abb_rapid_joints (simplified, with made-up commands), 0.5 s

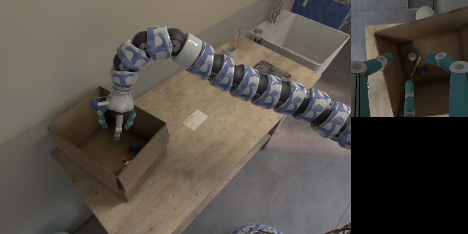R joints -4 34 -16 5 30 -36 82, 768 332 1218, -8 40 -91, 83 -48 -28, 68, tips 0 -42 146, 36 21 146, -37 21 147. Torso joints 574. Camera 293 519 1871, 44 -44 -78, -70 -72 1
MoveAbsJ [-4.3,34.3,-16.0,5.4,29.9,-36.3,82.0], v10, fine, tool0;
g_MoveTo 67.8;
Set_thumb [0.0,-41.7,146.1];
Set_index [36.0,21.1,146.5];
Set_middle [-36.6,21.0,146.9];
Set_torso [574.2];

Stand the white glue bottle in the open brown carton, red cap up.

Stop;
